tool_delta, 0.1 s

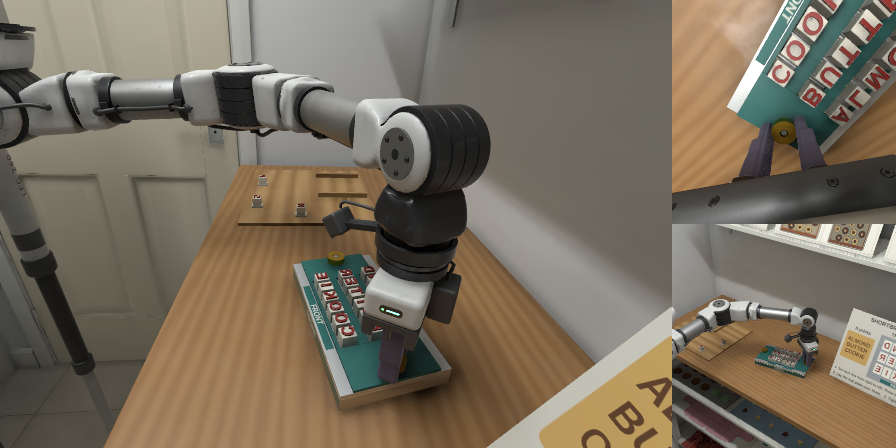R 77 288 260, 0 100 0, 43 0 90, 25. Base. Camera 329, 2 45 89, 100 -5 0

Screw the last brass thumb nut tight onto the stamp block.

R499501500500500536492 B500500500
